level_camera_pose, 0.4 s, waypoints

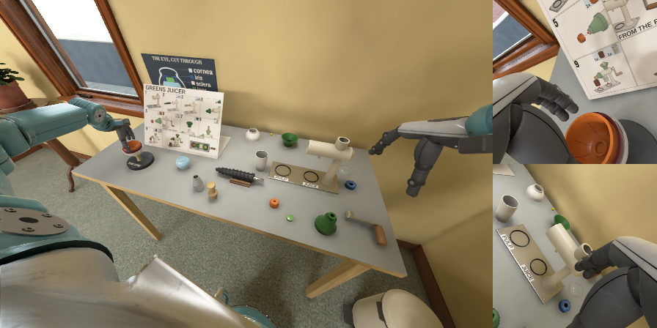R 309 249 243, 0 100 0, -3 0 100, 96, tips 15 -12 123, 21 106 124, 4 106 125. L -504 431 572, 0 100 0, 33 0 -94, 80, tips 15 1 125, 21 -94 125, 4 -94 125. Base. Camera 544, 0 70 71, 100 0 0
R577562311500600500497500600096t500500500i500500500m500500500 L374608393500600500533500406080t500500500i500500500m500500500 B500500500

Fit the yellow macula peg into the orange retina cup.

L374601393500600500533500406081i500499500
